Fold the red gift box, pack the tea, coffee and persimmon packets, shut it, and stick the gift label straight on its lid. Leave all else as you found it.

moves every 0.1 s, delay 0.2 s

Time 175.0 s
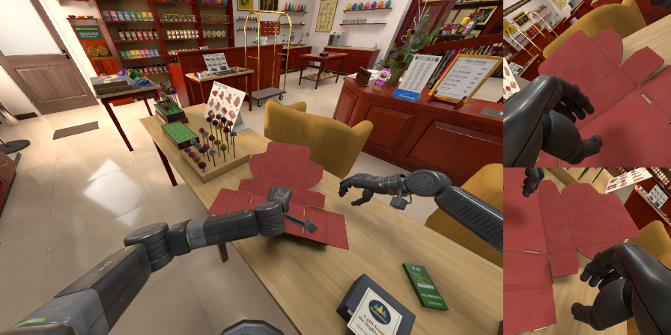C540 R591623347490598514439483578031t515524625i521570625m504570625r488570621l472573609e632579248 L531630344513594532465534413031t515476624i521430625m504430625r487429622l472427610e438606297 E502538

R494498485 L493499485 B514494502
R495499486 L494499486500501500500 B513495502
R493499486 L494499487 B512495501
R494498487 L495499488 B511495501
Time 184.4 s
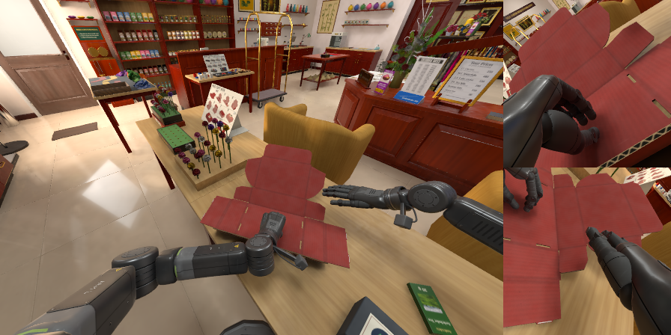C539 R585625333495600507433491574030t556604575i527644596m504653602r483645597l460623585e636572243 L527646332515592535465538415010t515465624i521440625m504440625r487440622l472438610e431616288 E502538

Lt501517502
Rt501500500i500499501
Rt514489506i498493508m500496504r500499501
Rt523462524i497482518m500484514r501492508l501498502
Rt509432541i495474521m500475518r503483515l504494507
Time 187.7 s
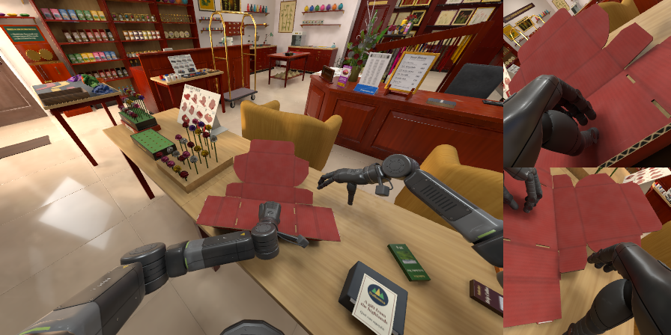C540 R581625355493600506422491562096t515487623i521606624m505606625r488607621l472605602e624583265 L524646344509592537480539410010t514465624i521440625m504440625r487440622l472438610e436616289 E502538

hold
R496501500500508500500t500503501i500497501m499496500r500496500l500497502 L480488503500500500500t504520502i500496500m500496500r500496500l500496500
R492502499500516500500t500509501i500491501m499490500r500491500l500493504 L461476505499501500500t504527502i500491500m500491500r500491500l501492500
R489501498500521500500t500511501i500489501m500487500r500488500l500491505 L449464506499502500500t501524500r500491500e451481504
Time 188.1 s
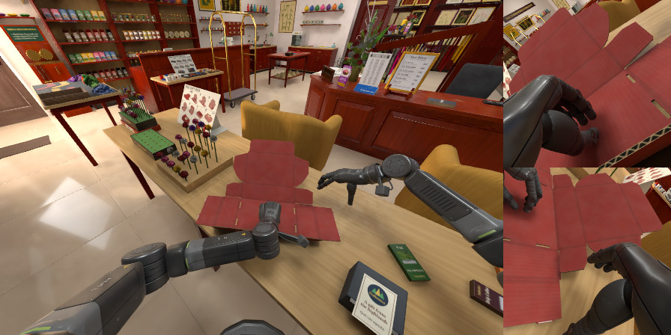C540 R581625355493600506422491562096t515487623i521606624m505606625r488607621l472605602e624583265 L524646344508592537480538410010t514465624i521440625m504440625r487440622l472438610e436616289 E502538

R488500497501521500500t500512501i500488500m500487501r500488500l500491504 L452461501497503500500t498499499l500494500e454475505
R491502497501521501500t500512500i500489500m500487501r500488500l501490504 L460454496494506500500t497488498
R495507500499519502500t500512500i500489500m500488500r500488500l501491502 L471454490492508499500t498486499
R509518510493513506500t500511500i500489500m500489500r500488500l500491501 L482467479493508492500t499492499
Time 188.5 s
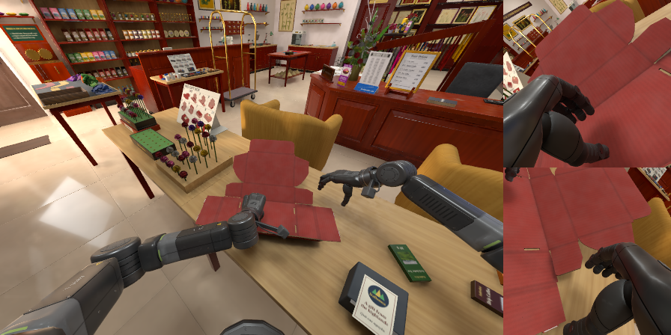C540 R578626354495600507439491579079t515499624i521593626m504593625r488595621l472596607e626583261 L507635345509593535478536409043t517490626i521432625m504432625r487431622l473430610e420609289 E502538

R519528519489505509500t500509500i500496500m500495500r500495500 L490486467496507485500
R518523516491501508500t500504500i500495500m500496500r500495500l500495500 L495501460498505481500
Rt500503500l500496500 L497505461499504480500e470513463
R500499500i500498500 L499509465500504481500
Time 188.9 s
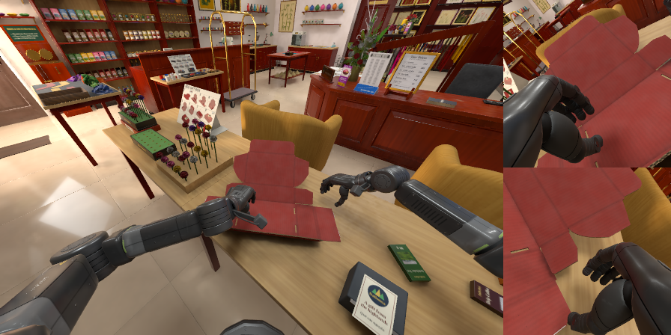C540 R581633357489599501455494589053t515512625i521581626m504580626r488581621l472584609e624585263 L500622337521594526472531409030t515476624i521431625m504431625r487430622l472428610e407604287 E502538

Rt500509499i500495499m500497499 L499515471500504483500
Rt500501500i500498500m500499500 L500522486
Ri500501500m500501500 L500526501499501496500
Ri500502500 L501528510
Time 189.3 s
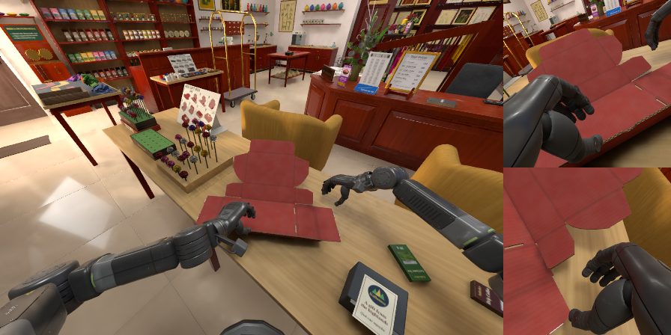C540 R583635359485599498455495589046t515516624i521577625m504577625r488578622l472580609e623586265 L500625324545586523475537411030t515476624i521431625m504431625r487430622l472428610e396609272 E502538

Rm500501500 L501527510
L500517506
hold
hold
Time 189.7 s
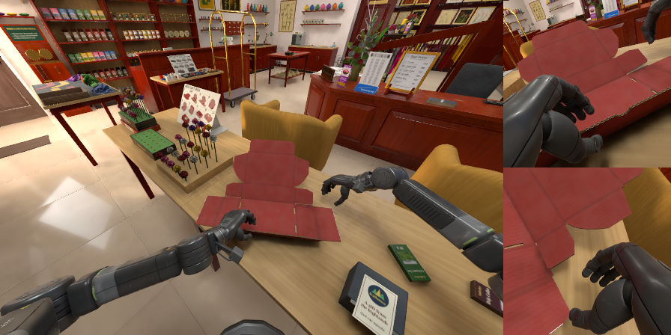C540 R582635359485599498455495589046t515516624i521577625m504578625r488578622l472580609e623586265 L501636326548585522476537410030t515476624i521431625m504431625r487430622l472428610e396613267 E502538

hold
hold
hold
R500499499
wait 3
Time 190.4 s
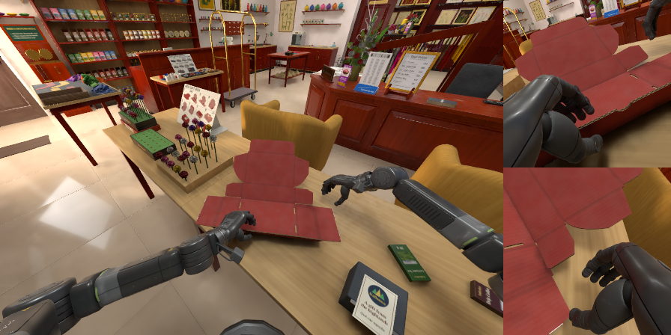C540 R583635359486599498455495589047t515516625i521577625m504578625r488578622l472580609e623586265 L501638326548585522476537410030t515476624i521431625m504431625r487430622l472428610e397613267 E502538

Lt500495500i500504500m500505500r500505500l500505500
hold
Lt500495500i500504500m500505500r500505500l500505500
Lt500496500i500505500m500506500r500505500l500506500
Lt500496500m500505500r500505500l500506500
Lt500496500i500505500m500506500r500505500l500506499
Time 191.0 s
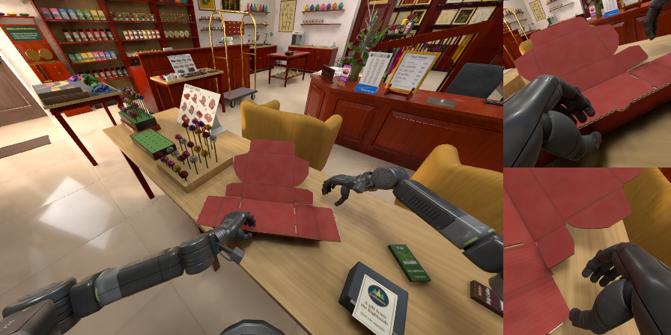C540 R583635359485599498455495589047t515516625i521577625m504578625r488578622l472580609e623586265 L501638326548585522476537410021t515471624i521435625m504436626r487435622l472433610e397613267 E502538

Lt500496500i500505500m500506500r500506500l500506499
Lt500496500i500505500m500506500r500506500l500506500
Lt499495500i500505500m500506500r500506500
Lt499495500i500505500r500505500l500504500
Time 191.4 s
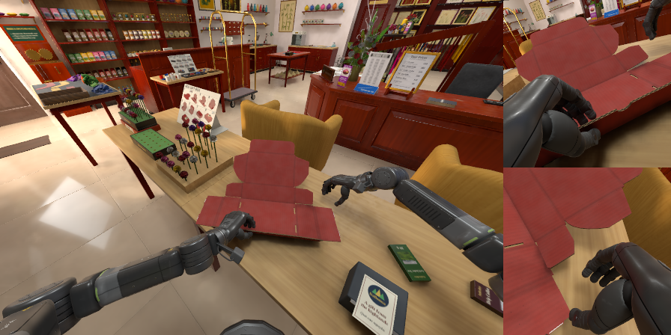C540 R583635359485599498455495589047t515516625i521577625m504578625r488578622l472580609e623586265 L501638326548585522476537410010t516467624i521441625m504443626r487442622l472441609e397613267 E502538

Lt500495500i500505500
Lt501494498i500503499m500502499r500505500l500505500
Lt502482492i499508496m500506496
Lt504471485i499514492m501509494
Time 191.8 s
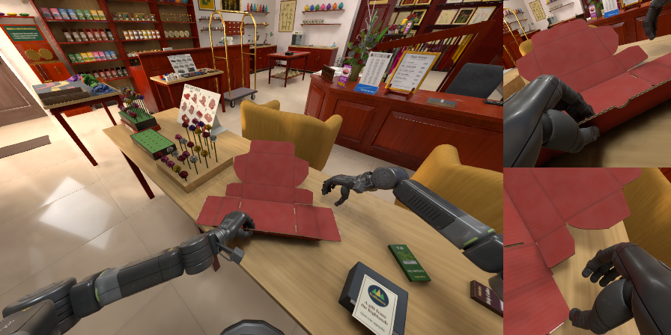C540 R583635359485599498455495589047t515516625i521577625m504578625r488578622l472580609e623586265 L501638326548585522476537410001t515463625i521446626m504448626r487448622l472446609e397613267 E502538

Lt504469484i499516492m501510494r501506497
Lm501510495r502507497l501501500
hold
L500500499t500469484m500508496r501505498
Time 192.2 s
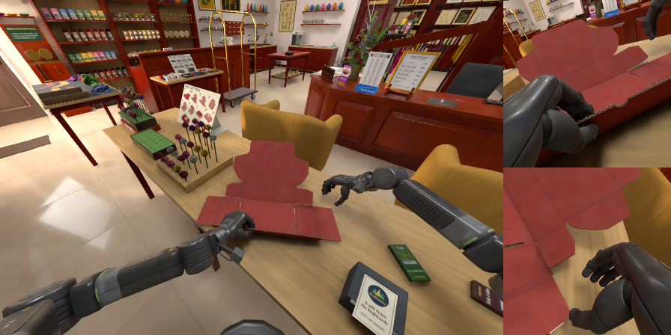C540 R583635359485599498455495589047t515516625i521577625m504578625r488578622l472580609e623586265 L501638326548585522476537410000t516460624i524447625m504449625r487450623l472450609e397613267 E502538

hold
hold
hold
Li492516492m502508496r501505497
L499499502497500500500
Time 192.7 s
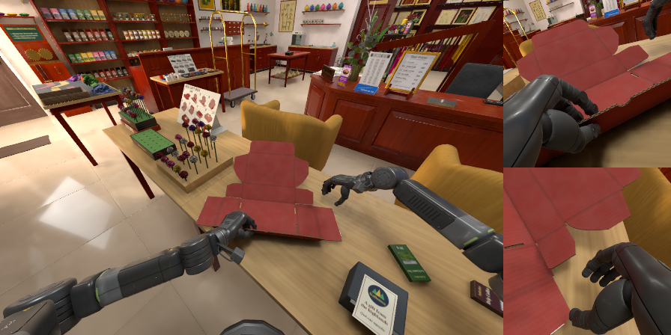C540 R583635359485599498455495589047t515516625i521577625m504578625r488578622l472580609e623586265 L501638326548585522476537410000t518461624i528449624m503450624r487452622l473451609e397613267 E502538

L500499505491500501500e501489517
L500499509486500501500t500470485i498516493r502506497e502485524
L500500510484500502500e504484525
L500501510484500502500e505485523
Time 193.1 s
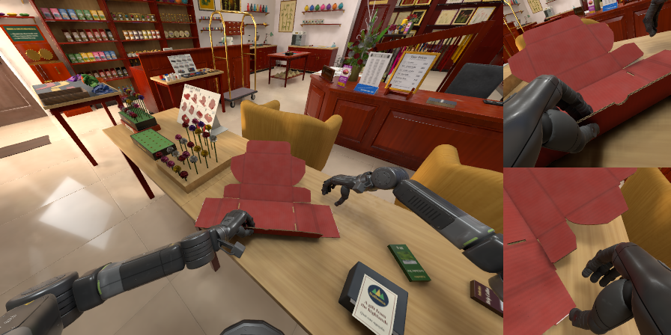C540 R583635359485599498455495589047t515516625i521577625m504578625r488578622l472580609e623586265 L501638327547587516475530408000t517460624i520447625m504450625r487452621l473451609e397612270 E502538

L500500509484500502500i502515493r500504498
R493505506500500501500 L500500507487499502500
R481517519499500503500 L500500503493499501500
R469518521 Lt499471485i502516493
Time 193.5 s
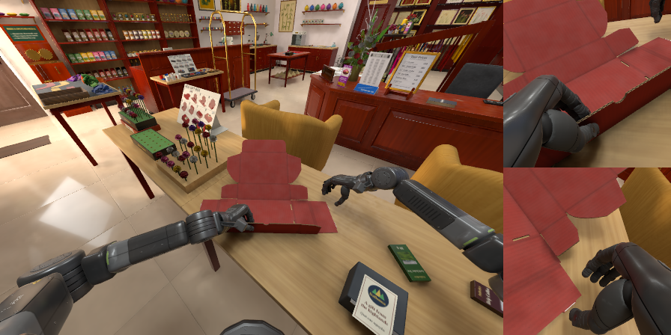C540 R583635359485599498455495589047t515516625i521577625m504578625r488578622l472580609e623586265 L501639330545589497475509404000t517460624i517447625m505450625r488453621l473451609e399606279 E502538

R461506508500500500500
R461490491504503496500
R464482480509506494500 L499500499500500500500
R468483478512511493500 Lt498471485i500516492r501504498
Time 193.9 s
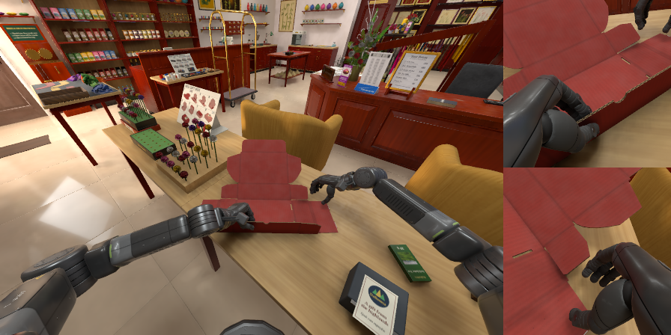C540 R571640364483599497456495589047t515516625i521577625m504578625r488578621l472580609e617591271 L502639331545589494475506403000t517460623i519447625m505450625r487453621l473451609e400604281 E502538

R469489482513514494500
R468497487512516496500
R469502492511517499500
R469507495510518501500 Lt497471485
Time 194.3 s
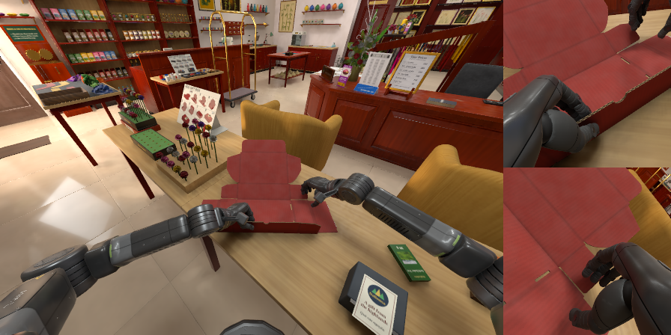C540 R558635358493599514469484594047t515516625i521577625m504578625r488578621l472580609e619592267 L502639331545589494475506403000t517460623i518447624m505450625r487453621l473451609e400604281 E502538

R471511497509518501500e473532503 L499500499
R473512500508516501500e471530505
R477513503507513500500e472526505
R482515505506510500500 Lt496471485
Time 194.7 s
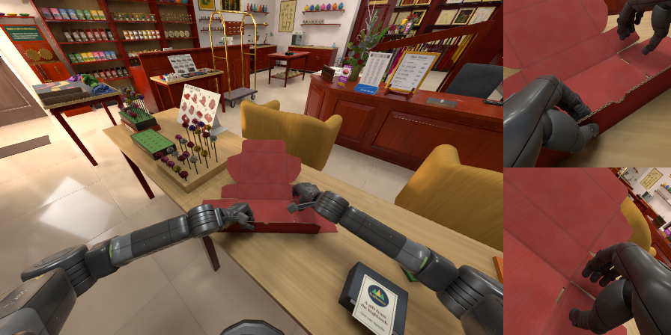C540 R547638357498596528492472596047t515516625i521577625m504578625r488578621l472580609e611603267 L502639331545589494475506403000t517460623i518447624m505450625r487453621l473451609e400604281 E502538

R486515507505507500500
R491511506503505500500
R495505503
R507492498498498499500
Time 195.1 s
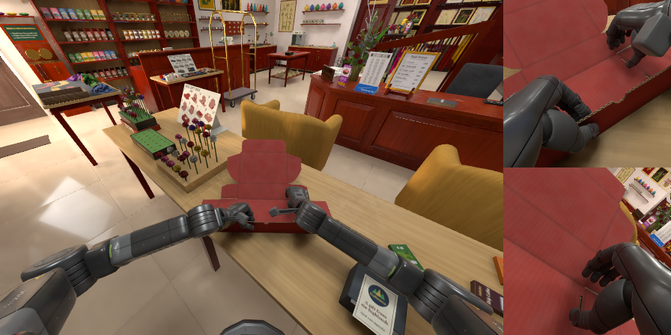C540 R541644359501594535504465594047t515516625i521577625m504578625r488578621l472580609e601612269 L502638331545589494475506403000t517460623i518447624m505450625r487453621l473451609e400604281 E502538

R526476492494492499500
R543466490490487500500 Lt495471485i502517492
R551471491488485501500
R550481483489487500500e547455480
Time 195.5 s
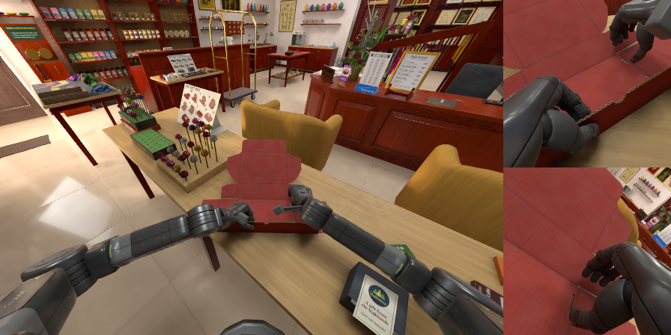C540 R546639358501595531499469595047t515516625i521577625m504578625r488578621l472580609e604610268 L502638331545589494475506403000t517460623i518447624m505450625r487453621l473451609e400604281 E502538

R540492467493491500500e541463468
R530500451495493499500
R526504444496494499500
R523505443495494499500 Lt495471485i503518491
